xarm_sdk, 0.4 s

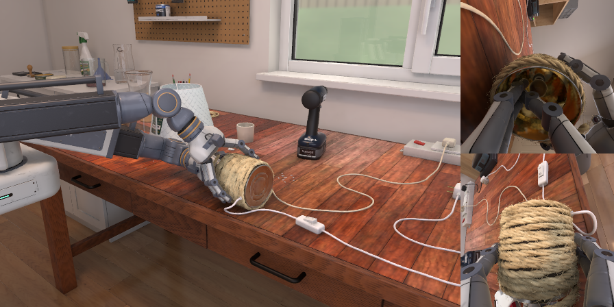R 505 536 71, 50 46 -73, -6 -82 -56, 110, tips 0 -64 146, 12 63 147, -12 64 148. L 488 546 58, 100 -8 -5, 4 -15 99, 0, tips 0 -24 139, 12 -22 156, -12 -22 156. Camera 1012 -130 422, -59 74 -33, 78 62 0
right.set_servo_cartesian([505.5, 535.6, 70.8, -142.6, -22.3, -20.5])
right.set_gripper_position(739)
right.move_thumb(0.0, -63.6, 146.1)
right.move_index(11.5, 62.6, 147.4)
right.move_middle(-11.5, 63.6, 148.0)
left.set_servo_cartesian([487.8, 545.7, 58.0, 93.0, -8.2, 84.9])
left.set_gripper_position(0)
left.move_thumb(0.0, -23.5, 138.7)
left.move_index(11.5, -22.1, 156.5)
left.move_middle(-11.5, -22.4, 156.3)

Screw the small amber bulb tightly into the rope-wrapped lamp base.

right.set_servo_cartesian([505.7, 534.8, 69.4, -142.8, -22.3, -20.4])
right.set_gripper_position(641)
right.move_thumb(0.0, -37.9, 147.9)
right.move_index(11.5, 46.6, 149.6)
right.move_middle(-11.5, 44.6, 150.8)
left.set_servo_cartesian([490.2, 547.5, 68.6, 93.4, 19.9, 86.4])
left.move_thumb(0.0, -32.4, 131.8)
left.move_index(11.5, -11.3, 154.3)
left.move_middle(-11.5, -16.0, 155.1)
